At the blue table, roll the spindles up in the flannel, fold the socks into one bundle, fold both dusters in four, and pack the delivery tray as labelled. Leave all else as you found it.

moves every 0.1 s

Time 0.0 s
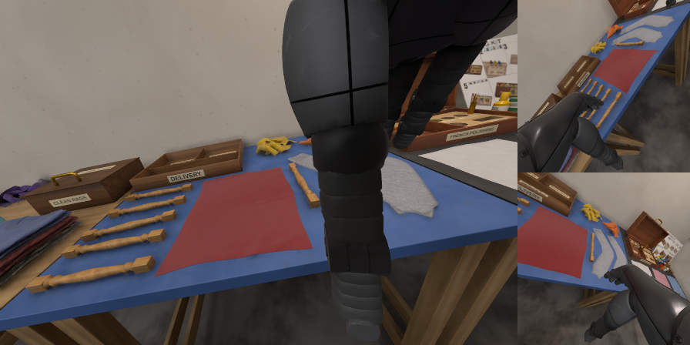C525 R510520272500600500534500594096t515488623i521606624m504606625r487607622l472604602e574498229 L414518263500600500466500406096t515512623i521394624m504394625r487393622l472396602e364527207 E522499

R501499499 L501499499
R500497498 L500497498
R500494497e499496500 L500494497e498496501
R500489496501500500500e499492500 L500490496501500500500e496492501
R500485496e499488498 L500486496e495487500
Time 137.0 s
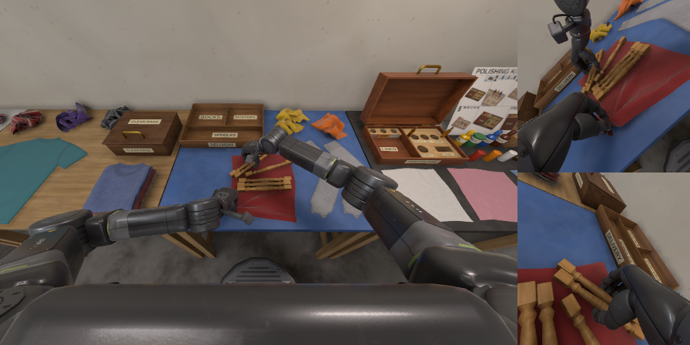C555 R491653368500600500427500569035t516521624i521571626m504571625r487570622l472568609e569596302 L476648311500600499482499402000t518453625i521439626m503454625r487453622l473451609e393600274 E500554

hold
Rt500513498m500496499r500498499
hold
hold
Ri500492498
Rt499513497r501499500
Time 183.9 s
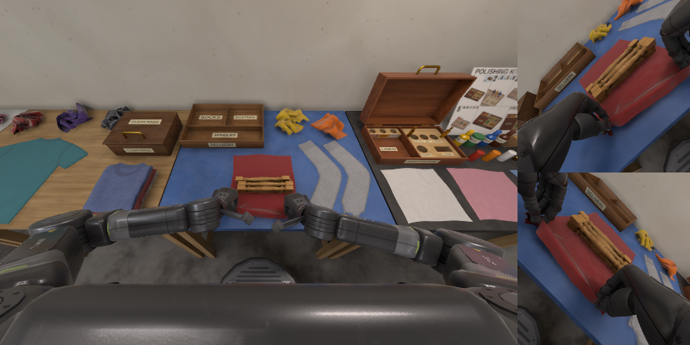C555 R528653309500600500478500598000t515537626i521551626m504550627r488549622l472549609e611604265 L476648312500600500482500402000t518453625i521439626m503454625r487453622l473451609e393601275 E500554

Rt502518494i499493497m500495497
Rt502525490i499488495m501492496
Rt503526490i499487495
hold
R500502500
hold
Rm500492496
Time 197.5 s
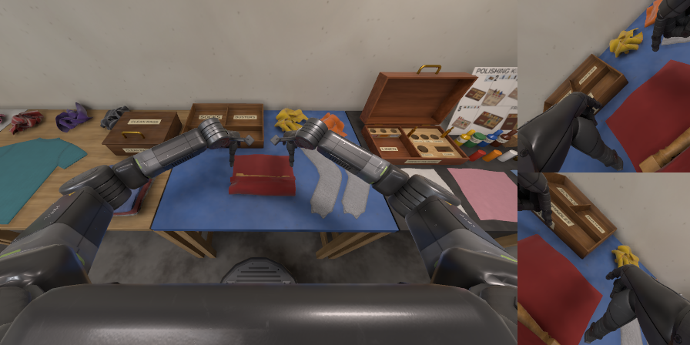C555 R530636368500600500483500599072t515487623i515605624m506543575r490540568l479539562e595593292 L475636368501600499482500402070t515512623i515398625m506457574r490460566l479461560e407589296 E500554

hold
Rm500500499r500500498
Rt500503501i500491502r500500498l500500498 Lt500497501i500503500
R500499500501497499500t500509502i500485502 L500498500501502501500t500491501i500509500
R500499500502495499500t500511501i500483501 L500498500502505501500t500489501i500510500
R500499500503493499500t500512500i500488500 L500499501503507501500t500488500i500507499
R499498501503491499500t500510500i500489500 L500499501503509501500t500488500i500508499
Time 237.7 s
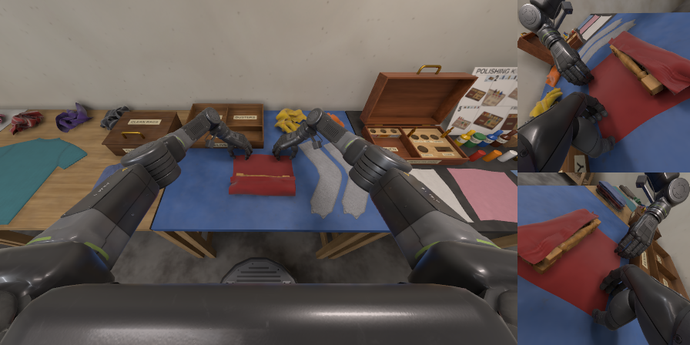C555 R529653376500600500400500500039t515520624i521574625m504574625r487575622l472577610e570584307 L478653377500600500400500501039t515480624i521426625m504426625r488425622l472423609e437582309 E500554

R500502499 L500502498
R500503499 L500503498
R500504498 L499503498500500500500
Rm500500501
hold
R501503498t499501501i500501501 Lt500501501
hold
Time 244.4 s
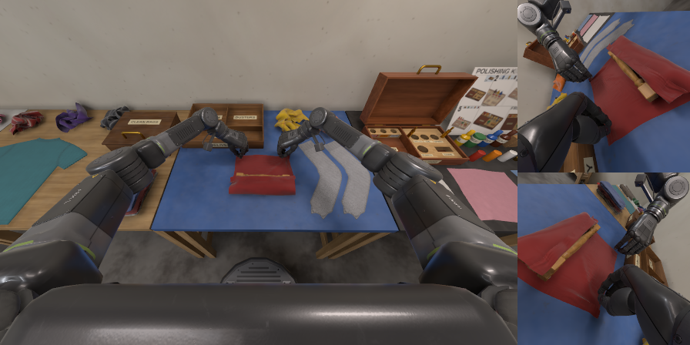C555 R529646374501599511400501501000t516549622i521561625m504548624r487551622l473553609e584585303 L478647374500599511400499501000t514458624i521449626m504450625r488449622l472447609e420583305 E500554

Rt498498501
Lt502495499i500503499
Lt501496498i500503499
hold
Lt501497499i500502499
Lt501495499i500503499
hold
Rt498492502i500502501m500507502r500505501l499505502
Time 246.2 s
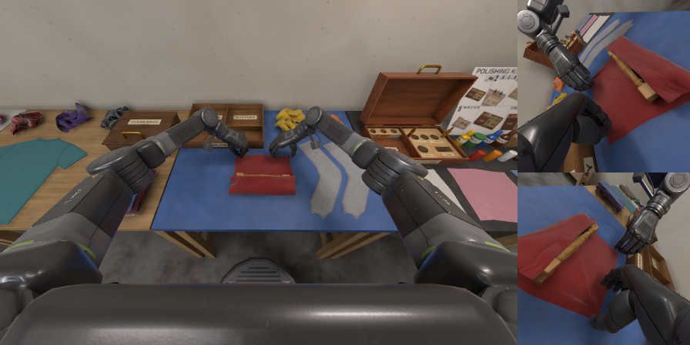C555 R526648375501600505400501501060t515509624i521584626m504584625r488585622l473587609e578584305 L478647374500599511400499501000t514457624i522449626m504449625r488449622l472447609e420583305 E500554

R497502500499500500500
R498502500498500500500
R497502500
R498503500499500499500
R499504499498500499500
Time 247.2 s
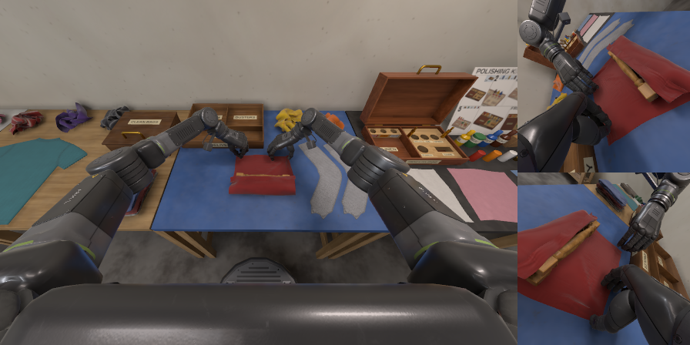C555 R525653375502600500400502501060t515509624i521584626m504584625r488585622l473587609e570584307 L478647374500599511400500501000t514457624i522449626m504449625r488449622l472447609e420583305 E500554

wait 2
Lt501496499
R500500498
R500502498
R501503498
R501504498i500501499
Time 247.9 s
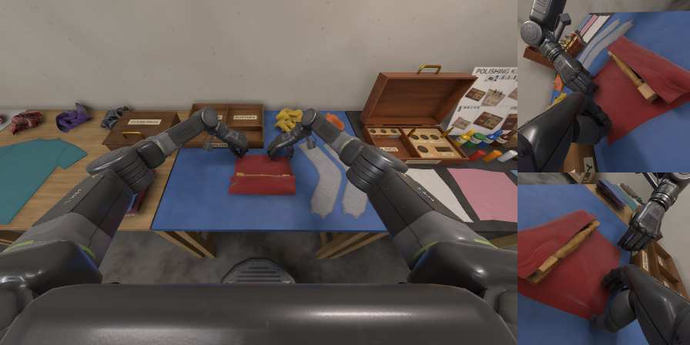C555 R525653376502600500400502500060t515509624i521584626m504584625r488585622l473587609e569584308 L478647374500599511400500501000t514457624i522449626m504449625r488449622l472447609e420583305 E500554

hold
R501504498 L500499500
R501504498
hold
Rm501501501
Ri500501501
Li500502499
Rm500502502
R501504498i499502500
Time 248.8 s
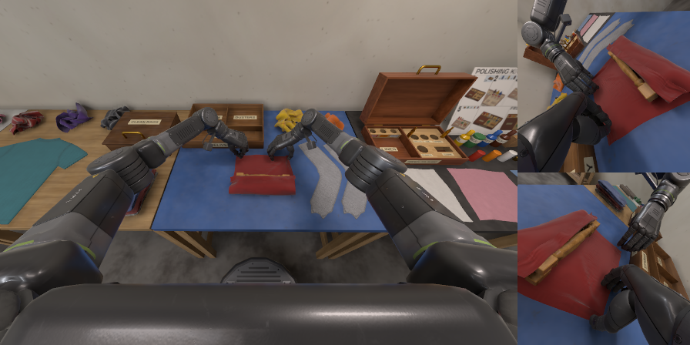C555 R525653376501600501400501500060t515509624i521584625m504584625r488585622l473587609e568585308 L478647374500599511400500501000t514457624i522449625m504449625r488449622l472447609e421583305 E500554

R501504498499500499500i499502500
R501504498499500500500
hold
Ri500499500
Rm500503501
R501504497499501499500m499504501
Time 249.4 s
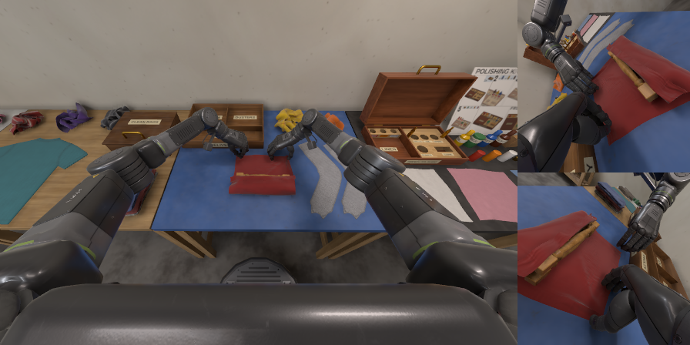C555 R525653376499600500400499500060t515509624i520585625m504583625r488585622l473587609e568584308 L478647374500599511400500501000t514457624i522448625m504449625r488449622l472447609e421583305 E500554

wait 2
Rt500501500m500501501r500499500
Rt500505500i501495500m500496500r500495500l500496500
Rm500495500
Rt500505500i500495500r500495500
Rt500505500i500495500m500495500r500495500l500497500
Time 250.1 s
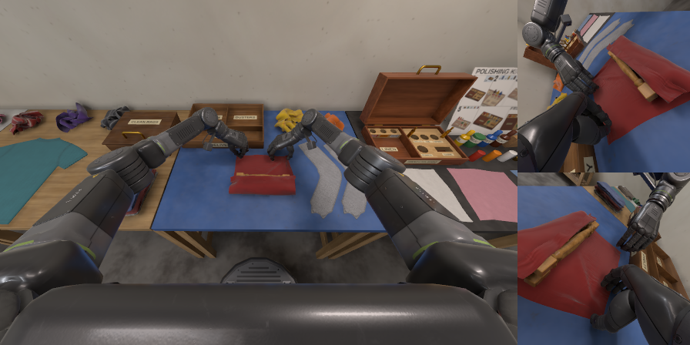C555 R525653376499600500400499501054t515511624i521581625m504580625r488580622l473583609e568585308 L478647374500599511400500501000t514457624i522448625m504449625r488449622l472447609e421583305 E500554

R503503497500500500500t500505500i500495500m500495500r500495500l500496500
R503504497i500495500r500495500
Rt501505500i500495500m500496500r500495500l500497500
Ri500495500m500496500r500495500l500496500
Rt501505500i500495500m500496500r500495500
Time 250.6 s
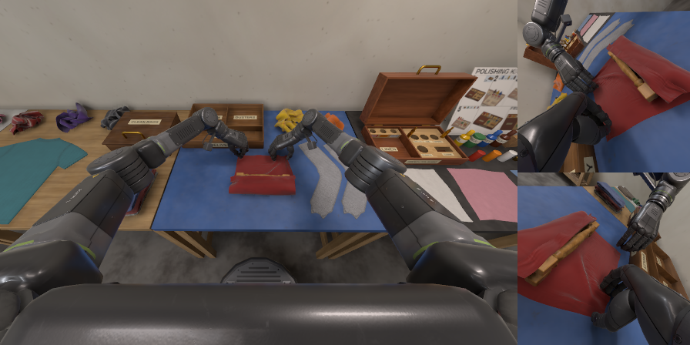C555 R525653376499600500400499501046t514515624i521577626m504574625r488573622l473577609e568585308 L478647374500599511400500501000t514457624i522448625m504449625r488449622l472447609e421583305 E500554

R501503497i500494500m500496500r500495500l500497500
Rt500505500m500496500r500495500l500496500
R502504497500500500500t500505500i500494500m500496500r500495500l500496500
R502504496t500505500i500494500m500496500r500495500l500496500
Rt500506500i500494500m500496501r500495500l500496500
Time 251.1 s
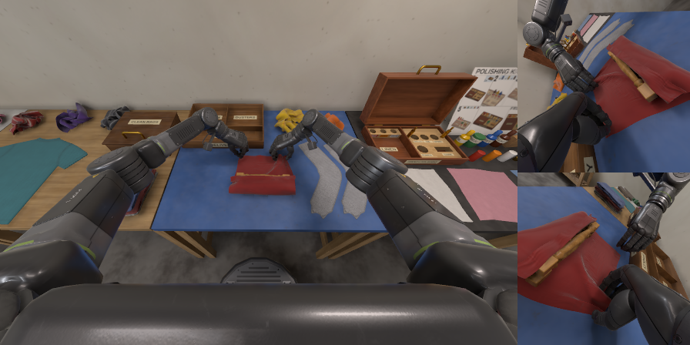C555 R525653376499600500400499501037t514518624i521572626m504568625r488566622l473572609e569585307 L478647374500599511400500501000t514457624i522448625m504449625r488449622l472447609e421583305 E500554

R501504496t501506500i500493500m500496501r500495500l500495500
Rt501507500i500493500m500495500r500495500l500495500
Rt501507500i500492500m500494500r500495500l500495500 Li499503499
Rt501507500i500492500m500494500r500495500l500494500
R503504497t500507500i500491499m500495500r500495500l500494500
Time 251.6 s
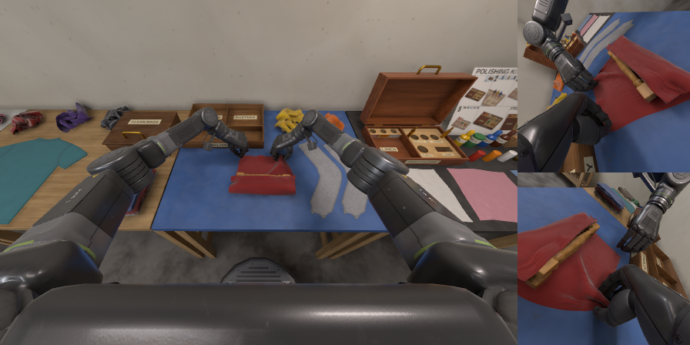C555 R524653375498600500400498501021t515526625i521564627m504560626r488557622l472564610e570585307 L478647374500599511400500501000t514457624i522449625m504449625r488449622l472447609e421583305 E500554

Rt500506500i500497499m500494500r500495500l500494500
Rt500506500m500494500r500495500l500494500
Rt500506500m500494500r500495500l500494500
Rt500506500m500494500r500495500l500494500
Rt500507500m500494500r500496500l500494500
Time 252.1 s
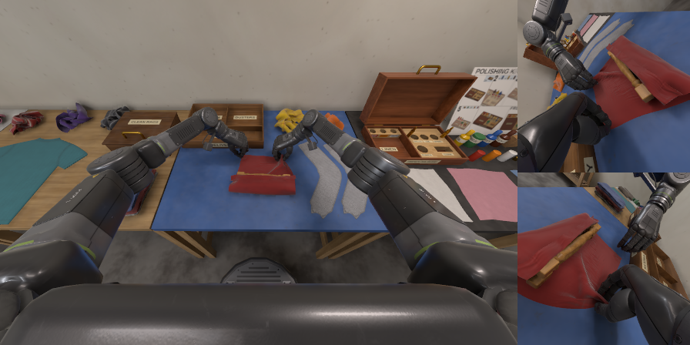C555 R525653375499600500400499501009t515532625i521561626m504552626r488550622l472555610e570585307 L478647374500599511400499501000t514457624i522449625m504449625r488449622l472447609e421583305 E500554

Rt500509499m500495499l501494500
Rt500510499
R500505497t500511499
Rt500510499 Li500502499
Rt500510499
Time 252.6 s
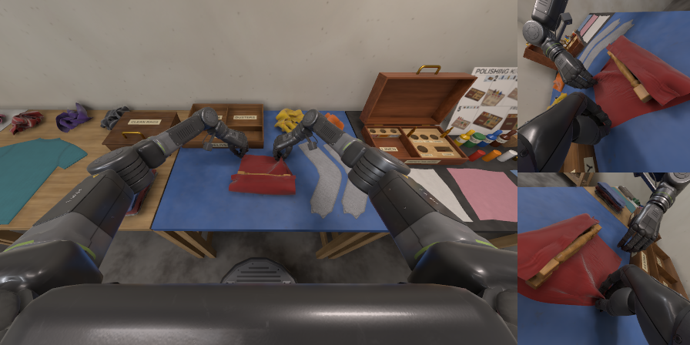C555 R525653375499600500400499501002t515538626i521561626m504549626r488547622l473549610e570585307 L478647374500599511400499501000t514457624i522449625m504449625r488449622l472447609e421583305 E500554

Rt501512496i500495499m500496498l500501500
Rt501521493i499489497m501493497
R500504497t502528489i499487496m501491496
R500502497
Rt501525490l500499500
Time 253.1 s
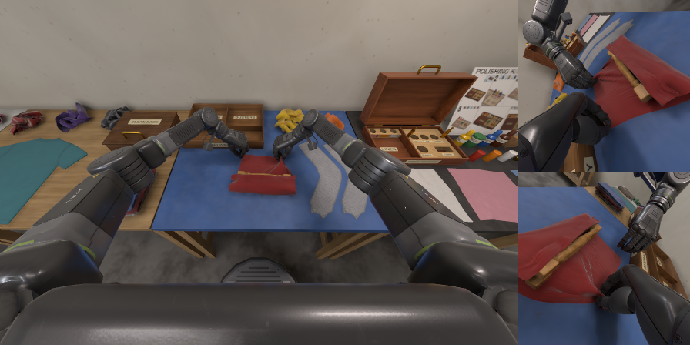C555 R525653375499600500400499501000t516542626i521556625m504550626r488547622l473550610e571585307 L478647374500599511400500501000t514457624i522448625m504449625r488449622l472447609e421583305 E500554

hold
hold
hold
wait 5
R500499497
R500495496501499499500
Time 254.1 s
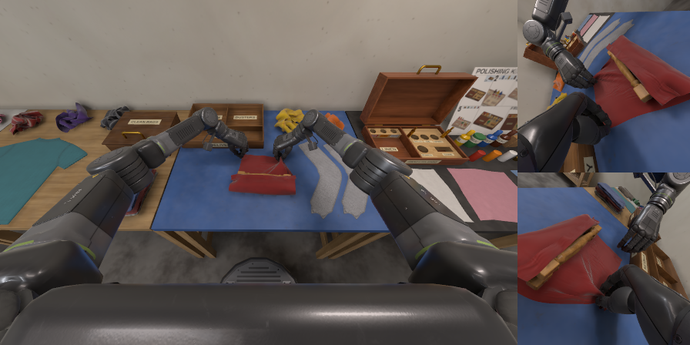C555 R525653374499600500400499501000t517543626i521556625m503550627r488547622l473549610e571586306 L478647374500599511400500501000t514457624i522448625m504449625r488449622l472447609e421583305 E500554

R499492495503500499500
R499490494505500500500
R499491493505500500500
R499492494504500500500
R498495496
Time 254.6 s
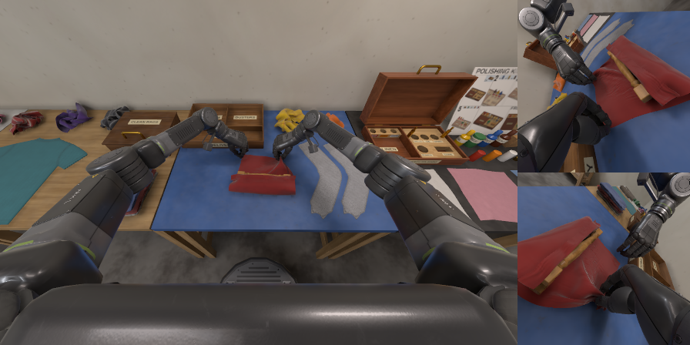C555 R524649372500600508400500500000t517543625i521556625m503550627r488547622l473548610e580587303 L478647374500599511400499501000t514457624i522448625m504449625r488449622l472447609e420583305 E500554

R499497498501500500500
hold
R500499499
hold
L500499498500498500500t501502500i500497501m500496500r499494501l499495501
L501498498500495499500t500514501i500488502m500488501r500490500l499489501
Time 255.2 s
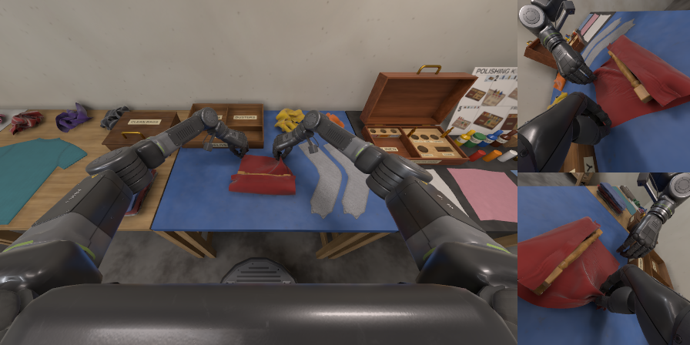C555 R524649372500600508400500501000t517543625i521556625m503550627r488547622l473548610e581587303 L478647374500599510400500499000t514458624i522447626m504448625r487446622l472445609e420583305 E500554

L501498498499493499500t500521501i501478502m500480500r500480500l500481501
L500498498499491499500t500519500i499485500r500483500l501485500
L501499498500489499500i499489498m500489499r500489500
L502498498500487499500t501504500i499497498r500495500l501495499
L502498498499485499500
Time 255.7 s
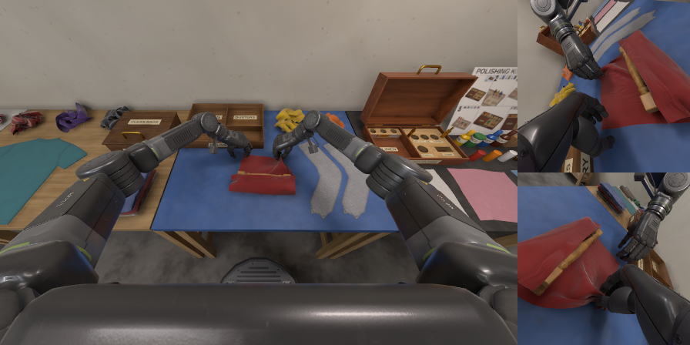C555 R524649372500600508400500500000t517543625i521556625m503550627r488547622l473548610e581587303 L479646374499600509402501482036t514478624i521428625m504428625r487428622l472427610e415584303 E500554

L502497497499484499500e489496497
L502498497499483499500l500499500
L502497498499482498500
L502498498499482498500
L503498498499482498500
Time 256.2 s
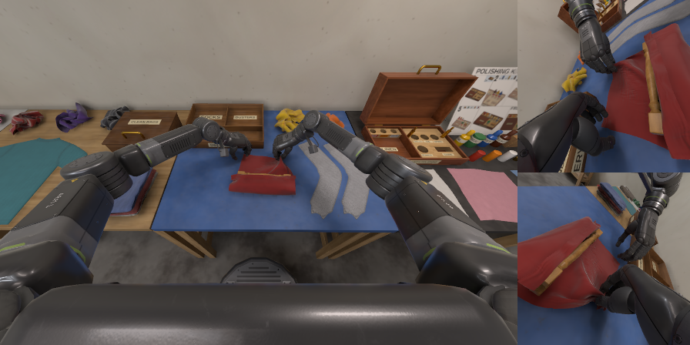C555 R524649372500600508400500500000t517543625i521556625m503550627r488547622l473548610e581587303 L480646373500600507414503449036t515479625i521428625m504428625r487427622l472425609e410582301 E500554

L504498498499481498500
L503499498499481498500
L503500498499481499500e500499501
L504500499498481499500
L504499500498481499500
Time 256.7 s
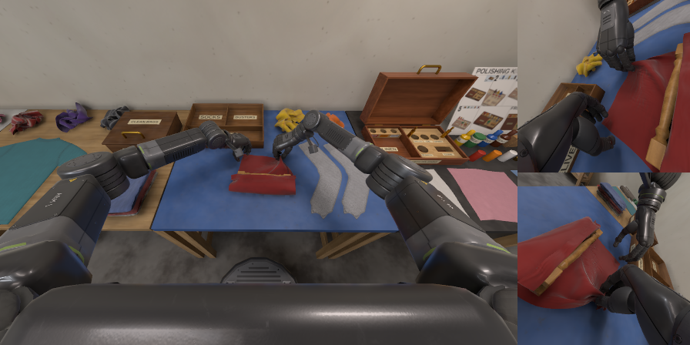C555 R524649372500600508400500500000t517543625i521556625m503550627r488547622l473548610e581587303 L482646373500600504437503422036t515479625i521428625m504428625r487427622l472425609e409582301 E500554

L504500499499481500500
L504501499499481500500
L504501500499481499500
L504501501499481499500
L504501501499481500500
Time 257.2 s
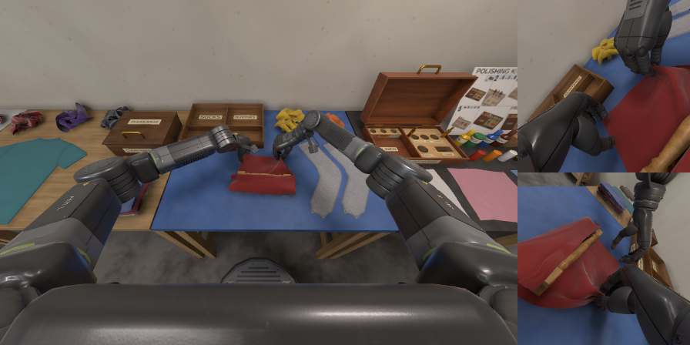C555 R524649372500600508400500500000t517543625i521556625m503550627r488547622l473548610e581587303 L484647373500600502468502405036t515479625i521428625m504428625r487427622l472425609e413587301 E500554

L504501501499481500500
L504501501499482500500e515504503
L503502500499482500500e515503504
L502502500499483500500
L503504500499485500500
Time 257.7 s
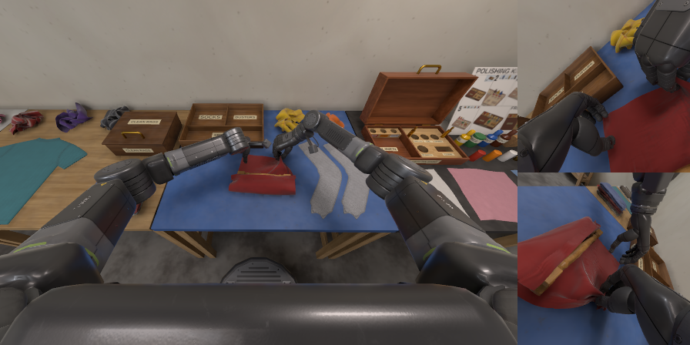C555 R524649372500600508400500500000t517543625i521556625m503550627r488547622l473548610e581587303 L485648374500600500500500400036t515479625i521428625m504428625r487427622l472425609e421589302 E500554

L504505501500487500500
L503507501500489500500
L502507501499491500500
L501505501499492500500
L501504500500494500500
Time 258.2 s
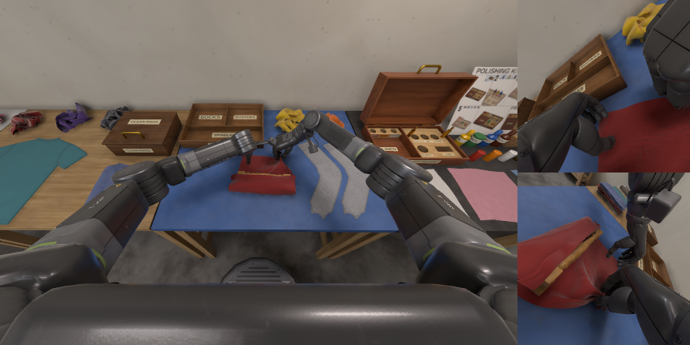C555 R524649372500600508400500500000t517543625i521556625m503550627r488547622l473548610e581587303 L487652375500600499517499401036t515479625i521428625m504428625r487427622l472425609e428592302 E500554

L501502499
L500500499500499500500
hold
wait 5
L499499500
hold
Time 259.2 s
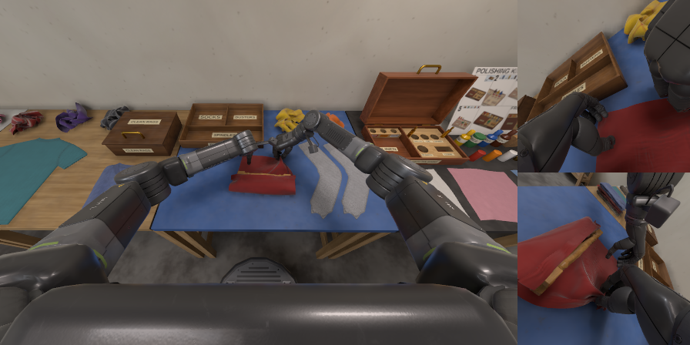C555 R524649372500600508400500500000t517543625i521556625m503550627r488547622l473548610e581587303 L487653375500600499520499402036t515479625i521428625m504428625r487427622l472425609e429593302 E500554

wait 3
L499500498
L499502498
L499503499
L500503499
hold
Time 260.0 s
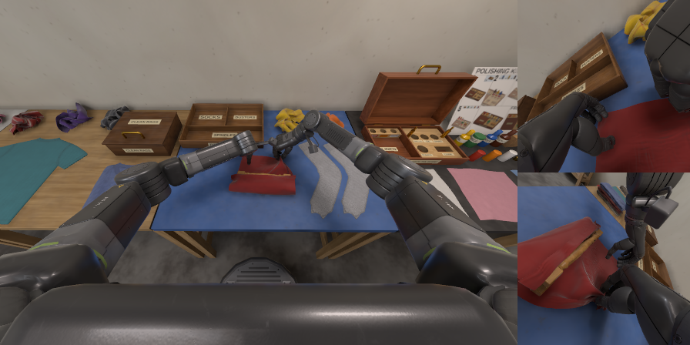C555 R524648372500600508400500500000t517543625i521556625m503550627r488547622l473548610e581587303 L487653375500600499520499402036t515479625i521428625m504428625r487427622l472425609e429593303 E500554

Lm500499501
hold
L499503498t500500499i499499501
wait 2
L499504498
Lt500496500i500505500m500505500r500506500l500505500
L499503496500500500500i501506500
L499503495m500505500r500506500l500505500
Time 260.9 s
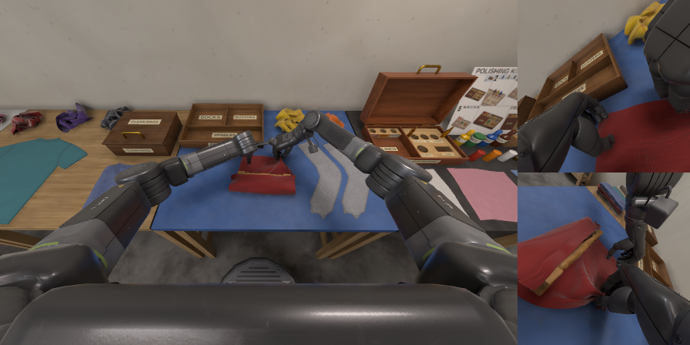C555 R524649372500600508400500500000t517543625i521556625m503550627r488547622l473548610e581587303 L487653375500600500520500402030t515476624i521431626m504431625r487431622l472429609e429593302 E500554

L500503494t500497501i500506500m500505500r500506500l500505500
L500503494t500497501i500506500m500505500r500506500l500505500
L500503494t500497500i500506500m500505500r500506500l500505500
L500503495t500495500i500506500m500505500r500506500l500505500
L500503495t500495500i500506500m500505500r500506500l500505500
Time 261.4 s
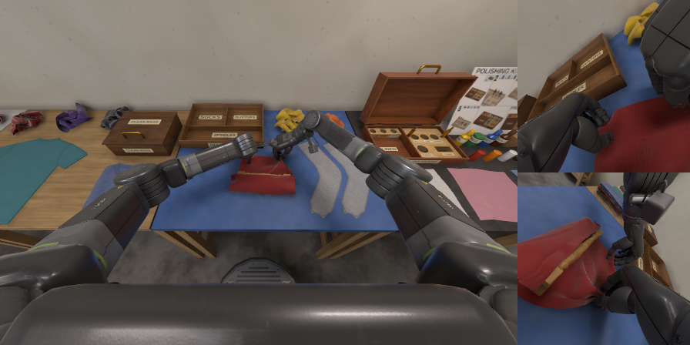C555 R524648372500600508400500500000t517543625i521556625m503550627r488547622l473548610e581587303 L487653374501600501520500402018t515472624i521439626m504438625r487440622l472436609e428593302 E500554

L500504494i500506500m500505500r500506500l500505500
L500503494t500495500i500507500m500505500r500506499l500505500
L500503494t500495500i500507500m500505500r500506499l500506500
L500504495t500495500i500507499m500505500r500506500l501506500
L501503495t500494500i500507498m500505500r500505500l501506500
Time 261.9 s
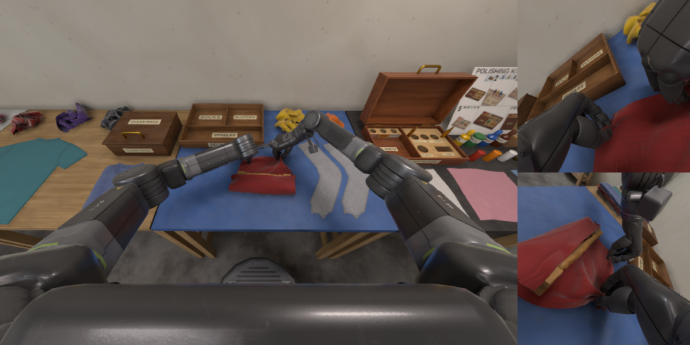C555 R524649372500600508400500500000t517543625i521556625m503550627r488547622l473548610e581587303 L487653372501600501520500402002t515464625i521448626m504446625r487449621l472444609e428594302 E500554

L501503494t500494500m500505500r500504500l501506500
Lt500498500m500505500l500505500
Lt500495498m500502499
Lt501486495i499509497m500504498
Lt502479492i498512495m500505497
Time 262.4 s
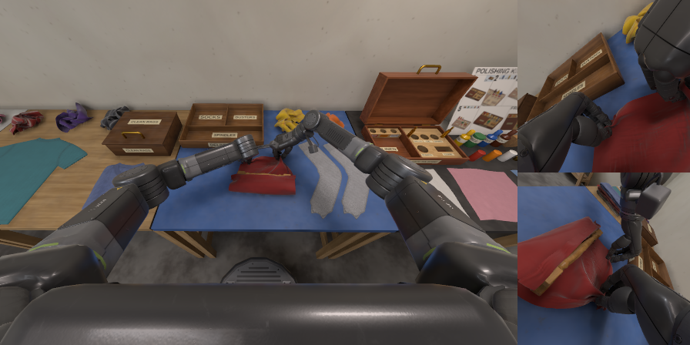C555 R524649372500600508400500500000t517543625i521556625m503550627r488547622l473548610e581587303 L488653371500600500520500402000t515463625i522449626m504450625r487453621l472451609e427594301 E500554

Lt502476491i498514494
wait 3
Li496512495
hold
Lm501506497
L498502498i497513494
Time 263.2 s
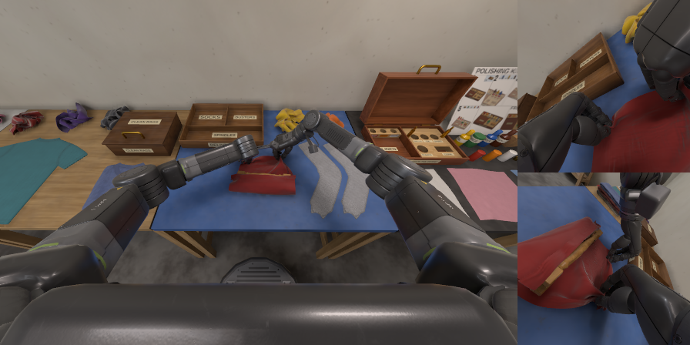C555 R524649372500600508400500500000t517543625i521556625m503550627r488547622l473548610e581587303 L488653371501600500520500402000t513460624i522450626m503450625r487453621l472451609e427594301 E500554

L497499497500501501500
L496496497500503501500
L495492497501506500500
L495490496503507500500
L495491495504506500500
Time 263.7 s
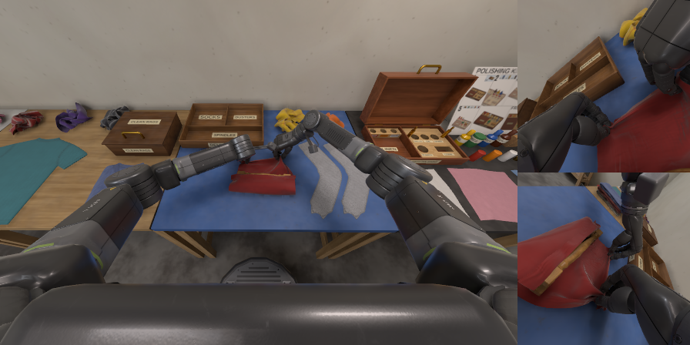C555 R524649372500600508400500500000t517543625i521556625m503550627r488547622l473548610e581587303 L486651370500600501514501401000t512460624i520449626m503449625r487453621l472451609e423593300 E500554

L496493495503505500500
L497495497
hold
hold
L499500500
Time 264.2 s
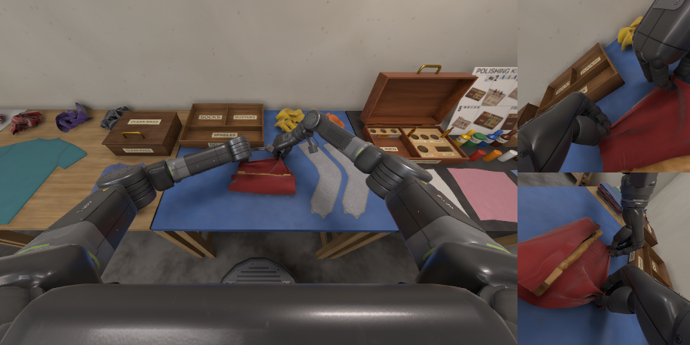C555 R524648372500600508400500500000t517544625i521557625m503550627r488547622l473548610e581587303 L485649369500600504508504400000t512460624i520449626m503449625r487453621l472451609e420593300 E500554

L501502501499498500500
L502504502498496500500
L504505504497494500500
L504506505497493500500
L504506504499494500500
